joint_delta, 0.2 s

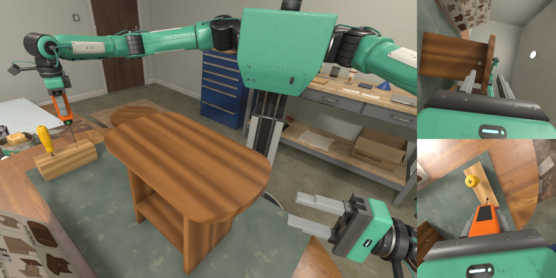R joints 58 68 -48 71 -105 97 31, 589 -651 425, 0 0 -100, -54 -84 0, 42. L joints 85 34 -116 57 24 70 -29, 737 143 464, 3 -100 0, 0 0 100, 50. Torso joints 812. Base. Camera 1054 76 772, -80 -29 -53, -38 92 6

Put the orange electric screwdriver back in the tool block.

R499501500502501500500490 B500500500
